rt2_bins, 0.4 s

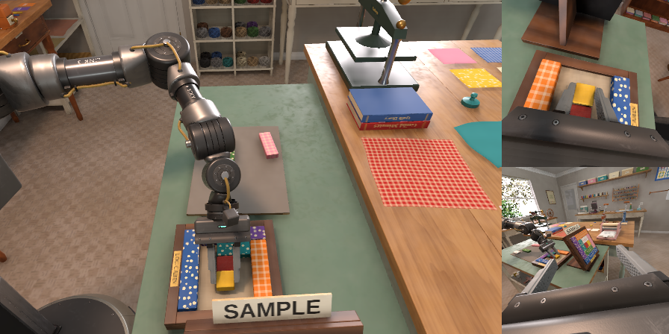R 429 -382 292, 76 65 -7, 65 -75 12, 110. L 599 97 55, 16 -67 -72, -97 -23 0, 36. Base. Camera 708 -221 681, -13 71 -69, 98 17 0

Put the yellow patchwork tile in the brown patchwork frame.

0 128 128 128 128 128 128 0 128 129 122 128 128 128 193 128 128 128
